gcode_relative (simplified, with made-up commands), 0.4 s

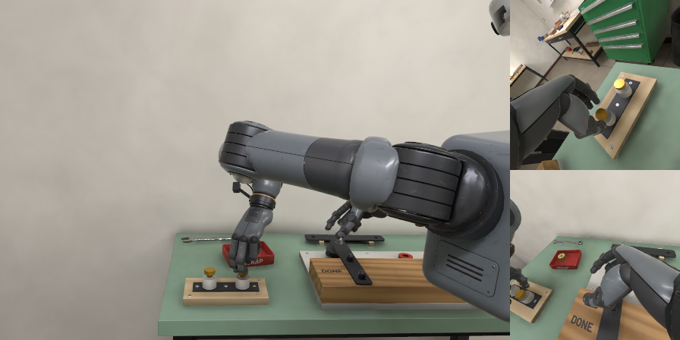R 506 -41 142, 18 66 -73, 91 -40 -13, 27, tips 17 17 123, 26 76 125, 6 44 75, -13 40 67. L 555 203 84, 1 -1 -100, 59 -81 2, 36, tips 17 -21 124, 26 -73 124, 6 -73 124, -13 -42 63. Base. Camera -294 729 571, 82 -52 -25, -53 -85 5

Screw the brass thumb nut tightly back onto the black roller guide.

T1 G91 G1 X0.0 Y0.0 Z0.0 A0.0 B0.0 C0.0 S27.0
T2 G91 G1 X-26.8 Y1.1 Z48.0 A0.0 B0.0 C0.0 S56.7
T2 M100 (thumb) 0.1 12.0 -1.0
T2 M100 (index) 1.4 -11.7 0.1
T2 M100 (middle) 0.0 -11.6 0.4
T2 M100 (ring) 0.1 0.9 2.1
